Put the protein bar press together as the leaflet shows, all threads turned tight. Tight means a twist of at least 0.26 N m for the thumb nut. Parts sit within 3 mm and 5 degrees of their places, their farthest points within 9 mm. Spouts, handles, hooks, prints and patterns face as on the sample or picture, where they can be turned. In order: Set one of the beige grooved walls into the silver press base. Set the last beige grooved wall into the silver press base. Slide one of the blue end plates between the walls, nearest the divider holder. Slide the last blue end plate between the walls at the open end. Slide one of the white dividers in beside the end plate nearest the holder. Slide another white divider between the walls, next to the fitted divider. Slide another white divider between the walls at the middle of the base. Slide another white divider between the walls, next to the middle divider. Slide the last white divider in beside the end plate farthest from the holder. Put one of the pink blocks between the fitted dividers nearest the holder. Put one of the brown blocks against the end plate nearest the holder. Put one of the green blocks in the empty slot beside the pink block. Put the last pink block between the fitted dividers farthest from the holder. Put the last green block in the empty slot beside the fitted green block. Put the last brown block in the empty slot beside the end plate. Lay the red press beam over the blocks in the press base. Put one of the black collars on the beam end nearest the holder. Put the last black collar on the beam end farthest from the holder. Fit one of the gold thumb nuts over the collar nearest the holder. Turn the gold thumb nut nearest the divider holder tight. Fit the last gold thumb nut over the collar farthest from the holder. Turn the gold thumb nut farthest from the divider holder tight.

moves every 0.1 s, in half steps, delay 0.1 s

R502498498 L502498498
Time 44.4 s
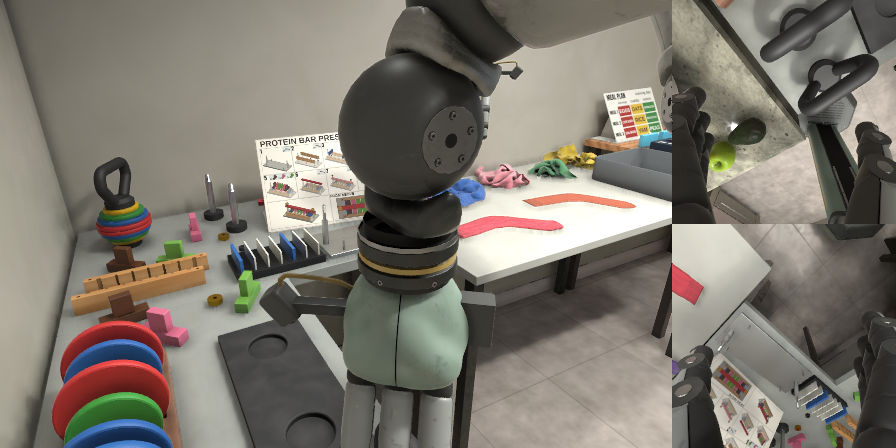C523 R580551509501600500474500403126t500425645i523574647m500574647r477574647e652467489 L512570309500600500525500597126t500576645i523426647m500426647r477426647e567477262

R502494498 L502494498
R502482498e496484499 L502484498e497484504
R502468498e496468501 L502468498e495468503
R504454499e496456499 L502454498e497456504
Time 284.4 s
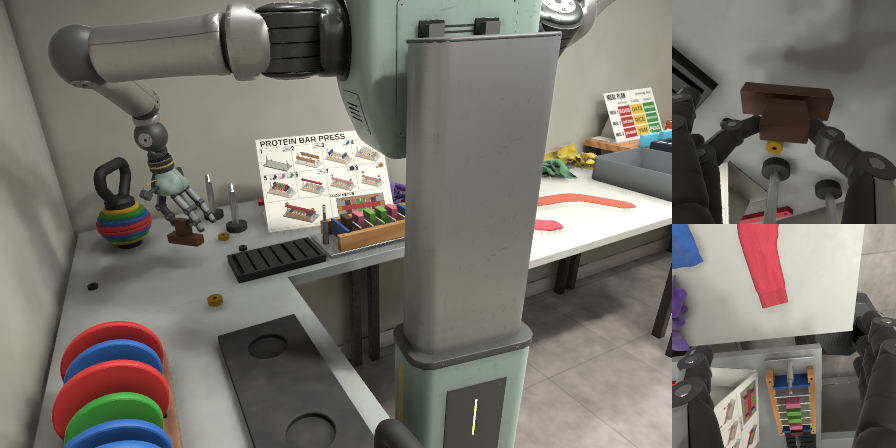C523 R609571580500600500538500408126t500425645i523574647m500574647r477574647e659476530 L399607519510599508408506539035t500528644i523422645m500475646r477418644e398503446

L603478531500512498500e502488543
L600476533500514498500e507488550
L603476531500514498500
L603476531500512500500
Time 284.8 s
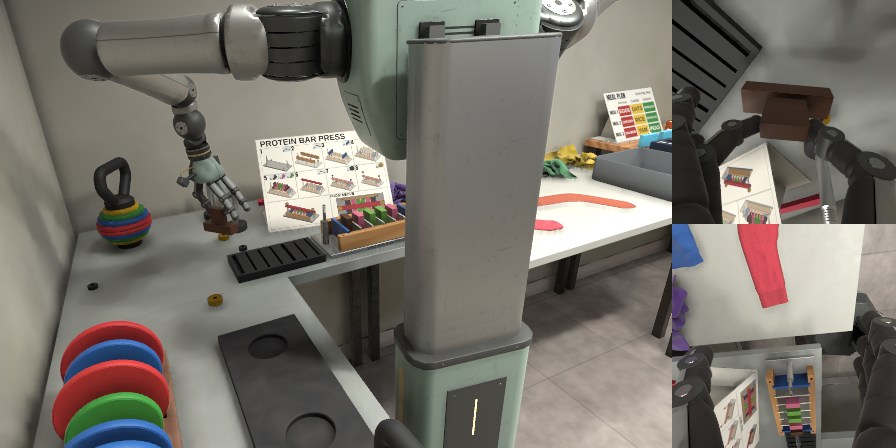C523 R609571580500600500538500408126t500425645i523574647m500574647r477574647e659476530 L421602527512599507413507548035t500528644i523422645m500475646r477418644e398500454

L603476531500512500500
L605474531500514498500
L601474529500514498500e526486572
L601474529500516500500
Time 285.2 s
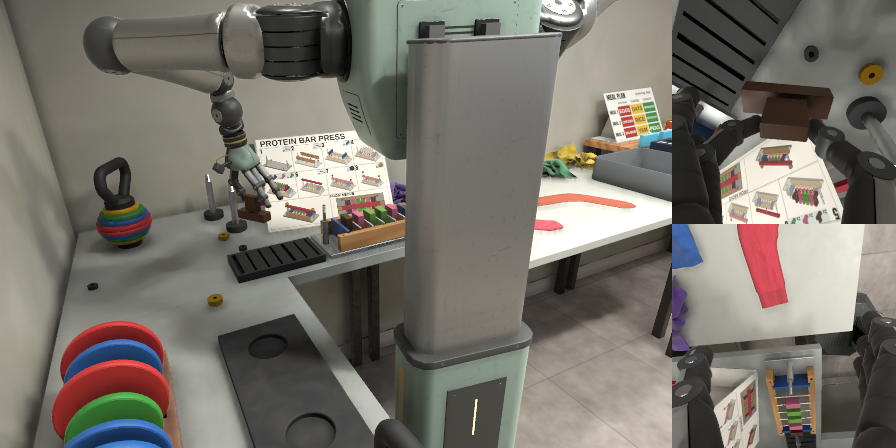C523 R609571580500600500538500408126t500425645i523574647m500574647r477574647e659476530 L443597534512599506418507556035t500528644i523422645m500475646r477418644e401499467

L601474529500516500500
L603474527500516498500
L605472525500516498500
L602472523500518500500e553480578
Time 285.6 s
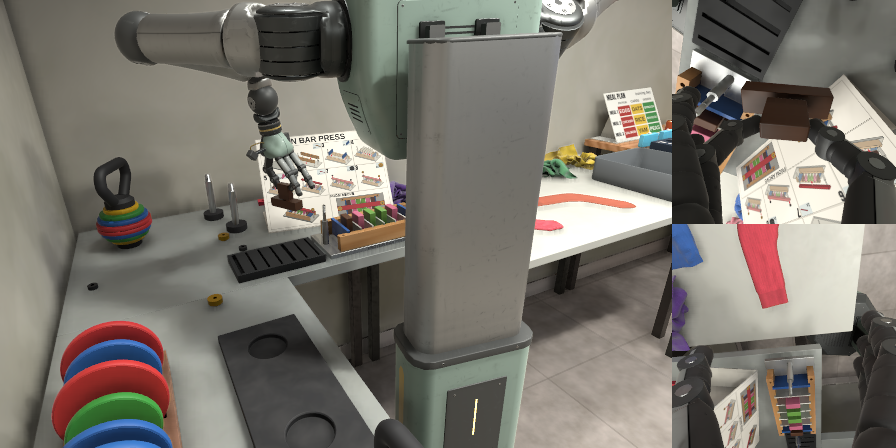C523 R609571580500600500538500408126t500425645i523574647m500574647r477574647e659476530 L466592541513599504425507566035t500528644i523422645m500475646r477418644e409496483

L602474523500520500500
L604480521500518500500
L605490517500516498500
L607496515502518498500
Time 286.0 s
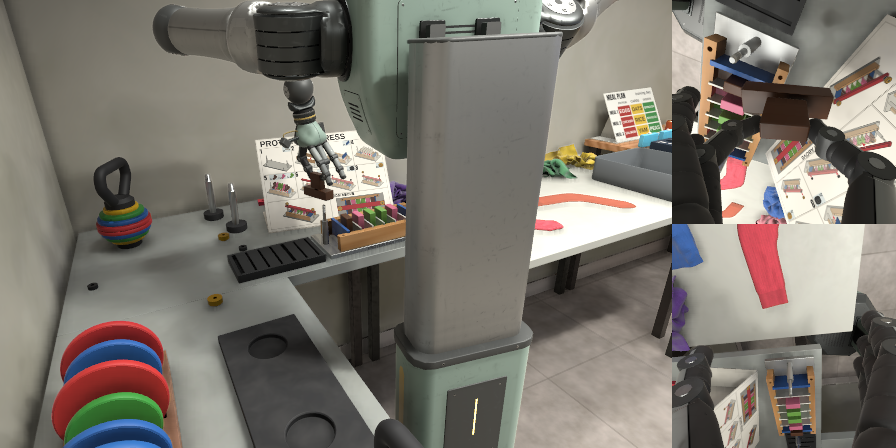C523 R610571580500600500538500408126t500425645i523574647m500574647r477574647e659476530 L488587547513599502435507575035t500528644i523422645m500475646r477418644e421493500

L603504513502518500500e582502564
L607510511500516500500e590504563
L604516509500514498500e587512553
L604522509500514498500
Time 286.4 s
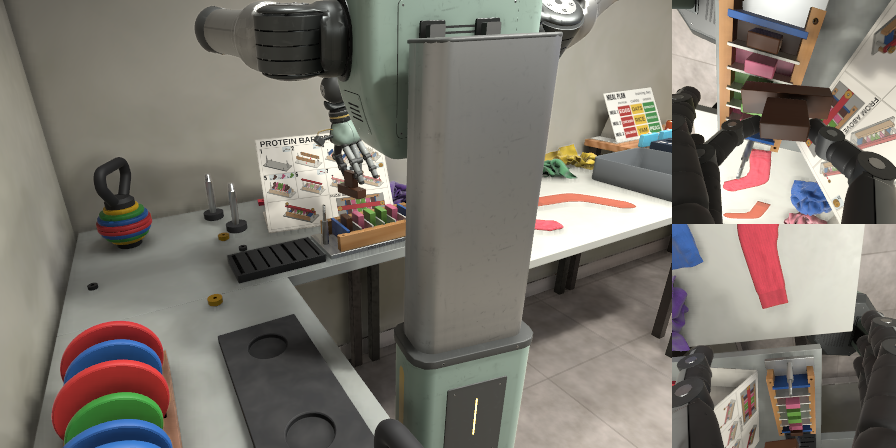C523 R610571580500600500538500408126t500425645i523574647m500574647r477574647e659476530 L512589550513599501445507583035t500528644i523422645m500475646r477418644e438494515

L602526507500514498500
L604524507502514498500
L596526506502514500500
L586526504502512500500
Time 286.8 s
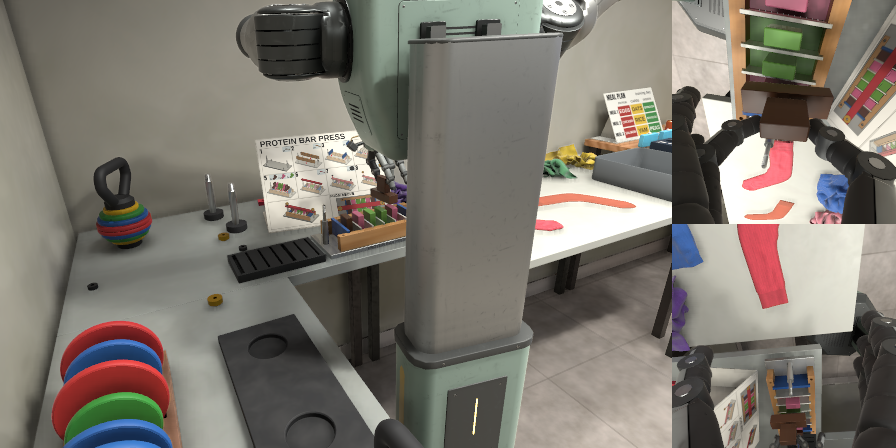C523 R610571580500600500538500408126t500425645i523574647m500574647r477574647e659477530 L535595553514599499454507589035t500528644i523422645m500475646r477418644e458498524

L564524503502508498500
L532524501500504498500
L508518499
L499508496
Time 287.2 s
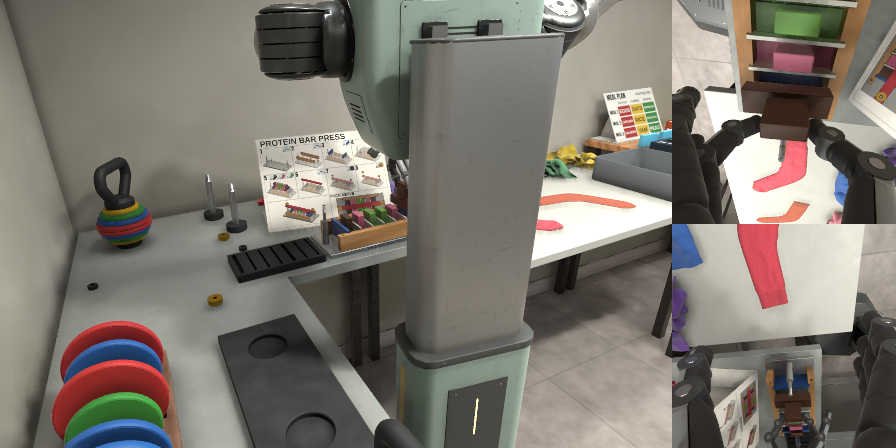C523 R610571580500600500538500408126t500425645i523574647m500574647r477574647e659476530 L547601554514599499459507591035t500528644i523422645m500475646r477418644e472502527

hold
hold
L498498498
hold
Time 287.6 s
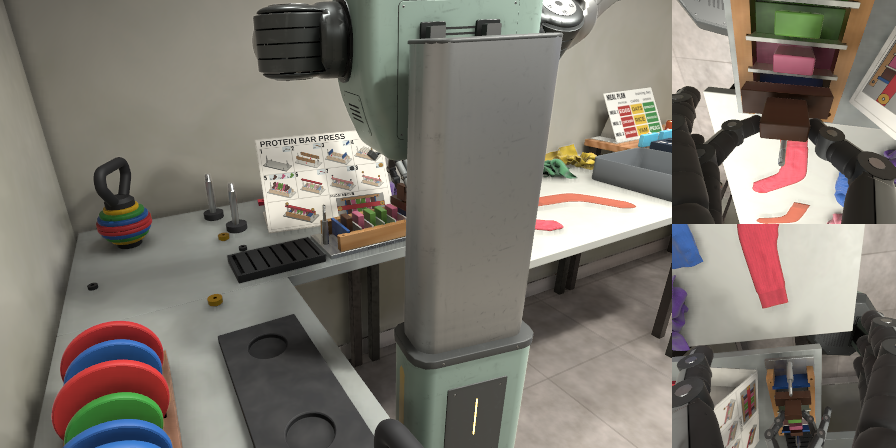C523 R610571580500600500538500408126t500425645i523574647m500574647r477574647e659476530 L546601554514599499459507591035t500528644i523422645m500475646r477418644e472503527

hold
hold
hold
L495498495
L495498495
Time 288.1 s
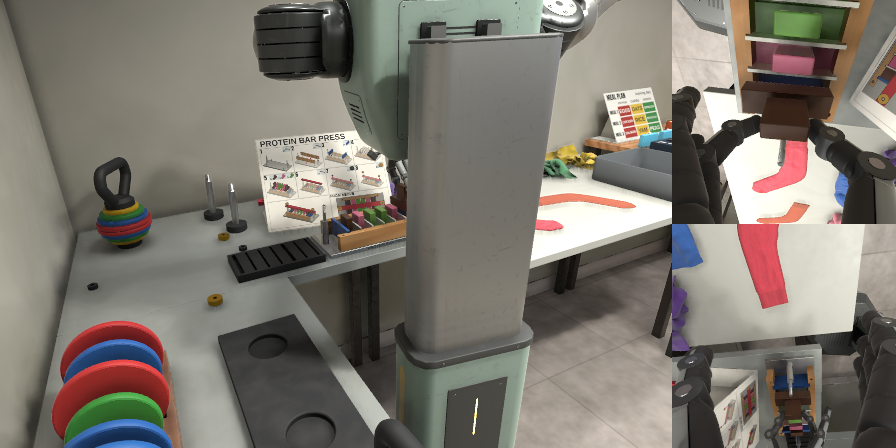C523 R610571580500600500538500408126t500425645i523574647m500574647r477574647e659476530 L546601554514599499459507591035t500528644i523422645m500475646r477418644e472503527

hold
hold
L496504497504502503500
L496508497507502505500
L499512496
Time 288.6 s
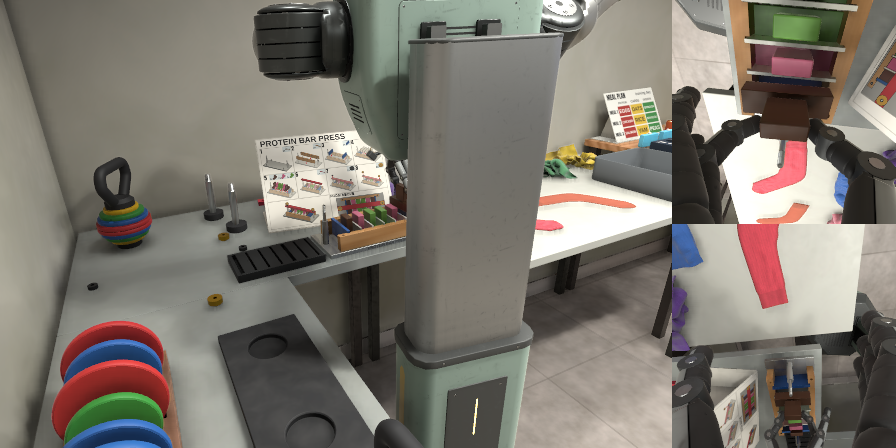C523 R610571580500600500538500408126t500425645i523574647m500574647r477574647e659476530 L546602554514599500459506591035t500528644i523422645m500475646r477418644e472503527

L499516496
L496524497
L498530498e508514499
L498538498e510520499
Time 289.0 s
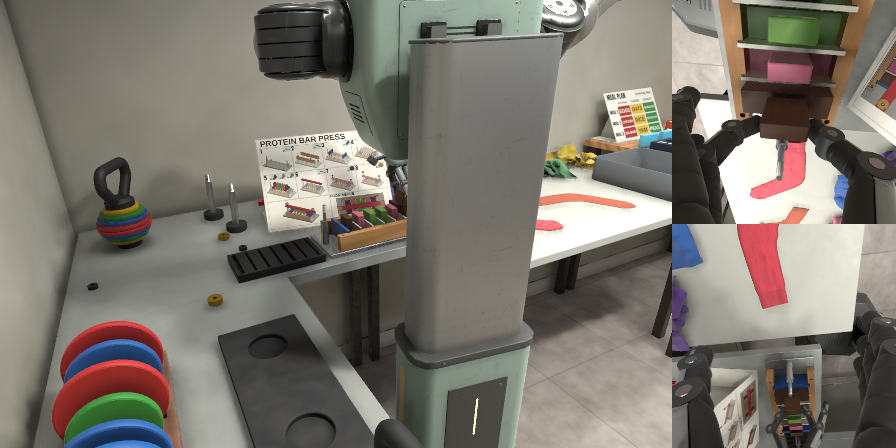C523 R610571580500600500538500408126t500425645i523574647m500574647r477574647e659476530 L545606554512599502459503591035t500528644i523422645m500475646r477418644e473506527

L498544498e514526500
L499536496502500500500
L498522498
L498512498
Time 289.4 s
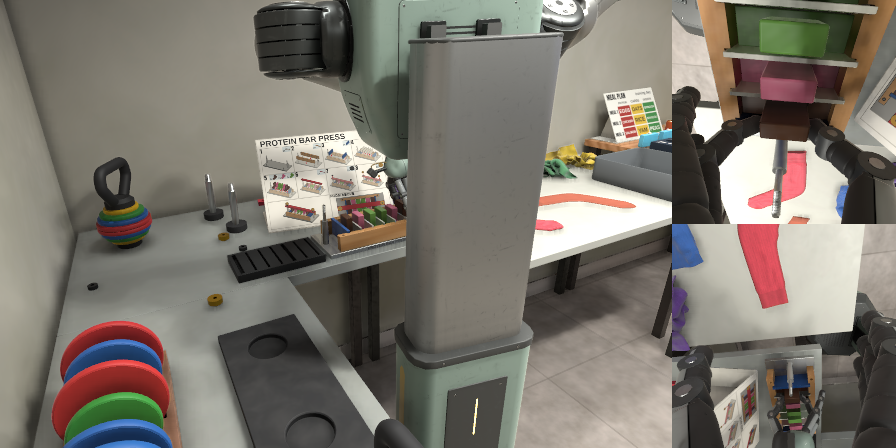C523 R610571580500600500538500408126t500425645i523574647m500574647r477574647e659476530 L546615554512599502459503591035t500528644i523422645m500475646r477418644e475510527

Lt500475491m500537483r500501500
Lt500491498m500514496
Lt500501500m500500501r500499500
Lr500499500
L499500496t500501500m500500499
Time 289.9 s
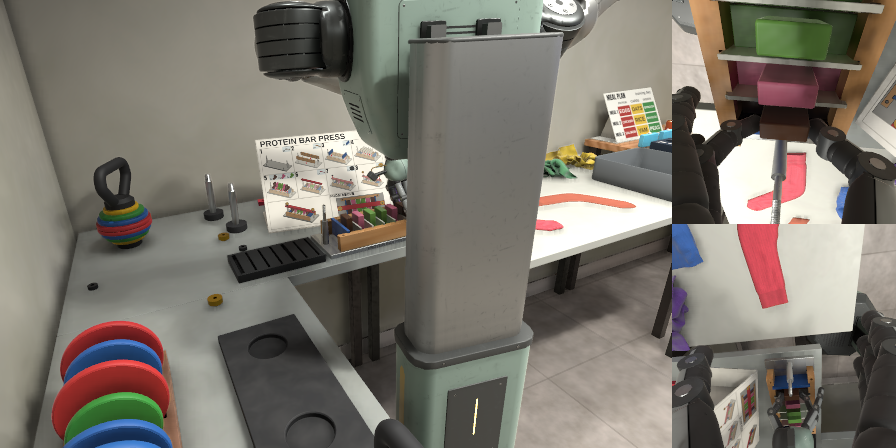C523 R610571580500600500538500408126t500425645i523574647m500574647r477574647e659476530 L546616554512599502459503591039t500530644i523422645m500473647r477417644e475511527

Lm500500499
Lt500502500m500498499
Lt500507500i500492496m500493500r500493496
Lt500509500i500486492m500492500r500489493
Lt500506501i500482489m500495501r500489493
Lt500502501i500485489r500490493
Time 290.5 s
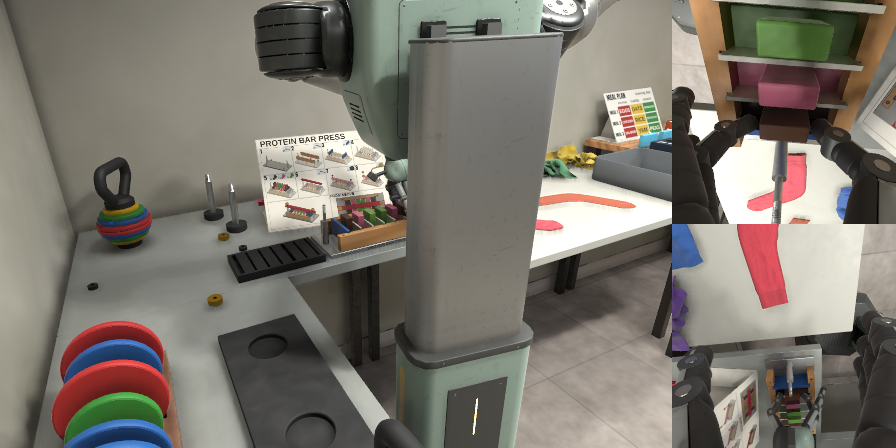C523 R610571580500600500538500408126t500425645i523574647m500574647r477574647e659476530 L546616554512599502459503591050t500535644i523415642m500467646r477412641e475511527

Li500489492r500491493
Lt500499500r500493494
Li500496497
Lr500496496
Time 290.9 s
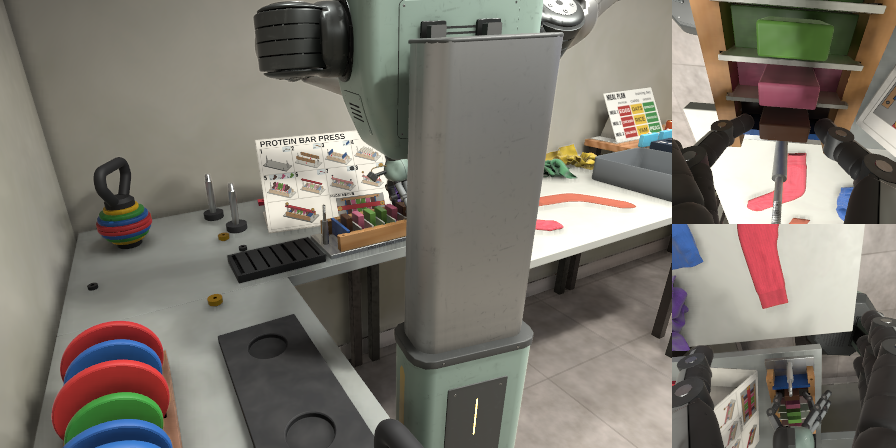C523 R610571580500600500538500408126t500425645i523574647m500574647r477574647e659476530 L546616554512599502459503591054t500537645i523399630m500465647r477402633e475511527

Li500499499
hold
R498496498 L498496498
R498488498 L498488498
R496476497t500501500i500499500m500499500r500499500 L496474497i500498498
R493462507498506500500t500505500i500495500m500495500r500495500 L489454494r500496496
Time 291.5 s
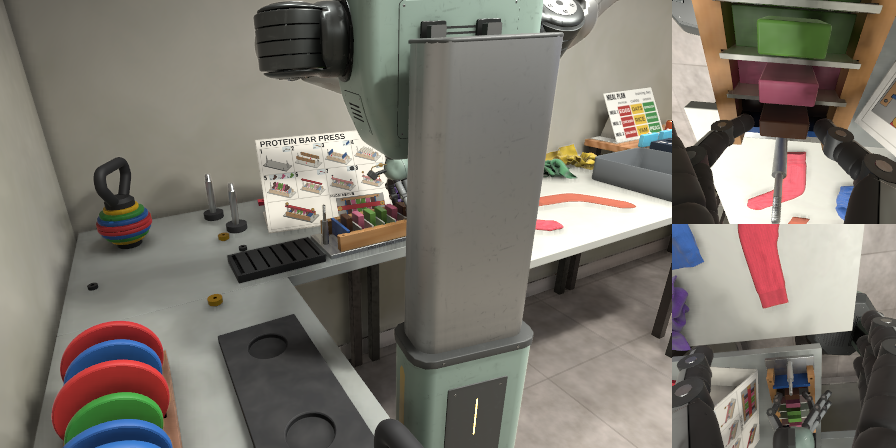C523 R610570580500600500538500408126t500425645i523574647m500574647r477574647e659476530 L546615554512599502459503591054t500537645i523399631m500465647r477402633e475510527

R489454521498510500500t500508500i500492500m500492500r500492500 L475436490500500502500
R483458536496512497500t500510500i500490500m500490500r500490500 L452432485499500504500
R480466542496512497500t500510500i500490500m500490500r500490500 L432436482499502506500
R481476534498510500500t500508500i500490500m500490500r500490500 L420440480497504506500i500497497r500496496
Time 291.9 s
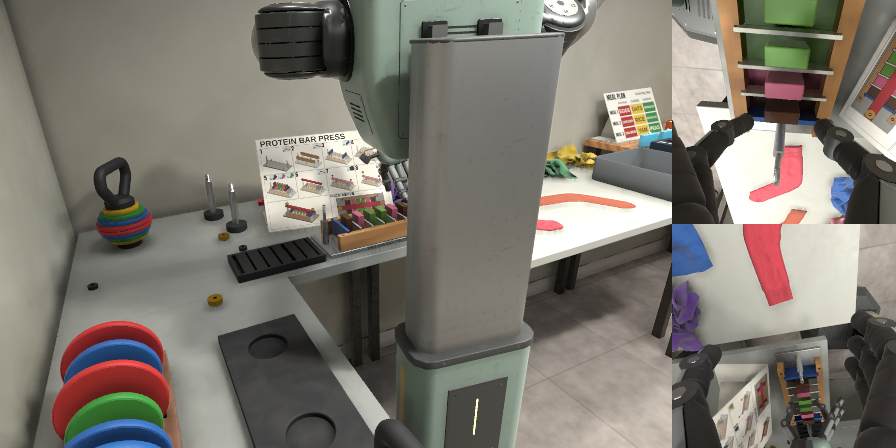C523 R607561586501600498531498405112t500434646i523563647m500563647r477563647e654472533 L538602552510599503460502591054t500537645i523399631m500465647r477402634e468503527

R487486520498506500500t500507499i500489499m500489499r500489499 L416444478497506504500
R497494508t500506499i500489499m500489499r500489499 L417446476499506504500e433454474
Rt500506500i500489500m500489500r500489500 L419450474499508506500t500502500m500498500
Rt500507499i500490500m500490500r500490500 L417450476499508506500t500505500m500495500
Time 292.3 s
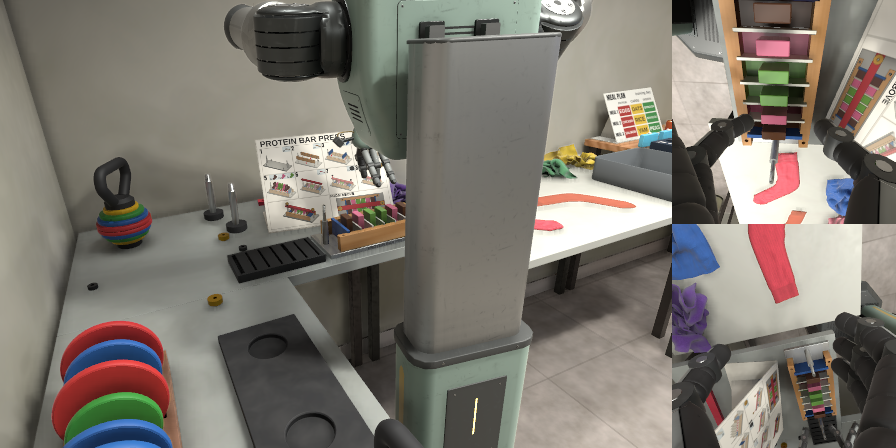C523 R605559591501600496528496404091t500442645i523550646m500550646r477550646e649470536 L520590547507600501463501593054t500537645i523399631m500465647r477403634e453493522

R499498496t500508499i500489500m500489500r500489500 L415448476499508506500t500508500m500492500r500496497e439446461
R496498497t500510500i500489500m500489500r500489500 L412448477499508506500t500511500m500489500e446434456
Rt500510500i500489500m500489500r500489500 L416452478499508504500t500512500m500488500e448446452
Rt500510500i500495500m500495500r500495500 L422456479499508504500t500513500m500488500r500496496
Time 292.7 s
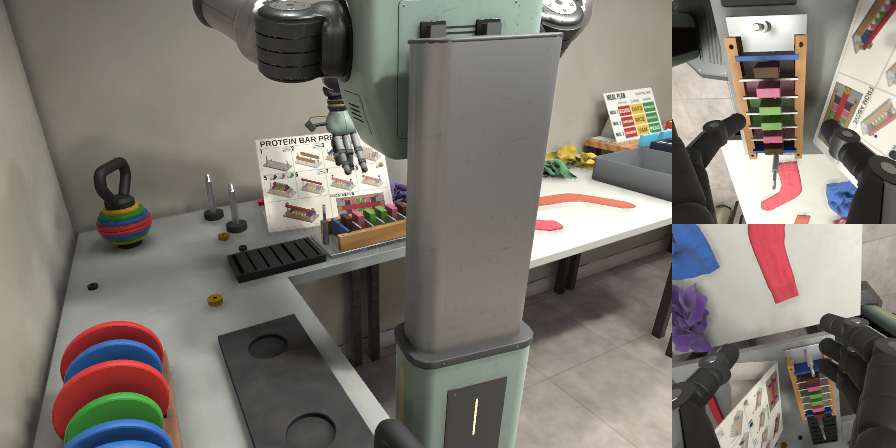C523 R605559591501600496528496404070t500451645i523538646m500538646r477538646e649470536 L502579543503600501469500595071t500545645i523399631m500456647r477401632e439481513

Rt500510500i500495500m500495500r500495500 L432462482499508504500t500513500m500488500
Rt500510500 L453472487499506504500t500513500m500489500r500496497e476476472
Rt500501500i500499500m500499500r500499500 L471482490t500513500m500489500r500497498e492478483
Rt500508499i500494499m500494499r500494499 L489490494t500512499m500489499r500497497e501488494
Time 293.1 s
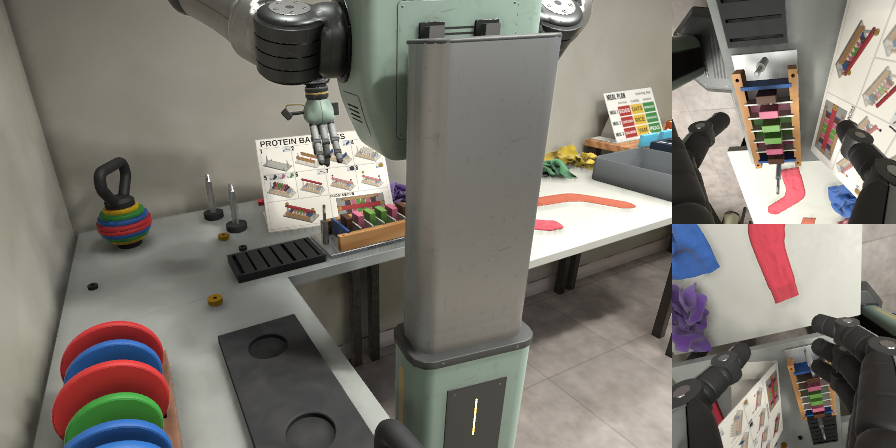C523 R605559591501600497528496404053t500461645i523532647m500532647r477532647e649470536 L489572539501600501474500597100t500559645i523399631m500442647r477399631e430474503

Rt500501500i500499500m500499500r500499500 Lt500511500m500489499
Rt500505500 Lt500508501m500490500r500498498
Rt500508499i500498500m500498500r500498500 L498500498t500505501m500493500
Rt500516497i500493499m500493499r500493499 Lt500505500
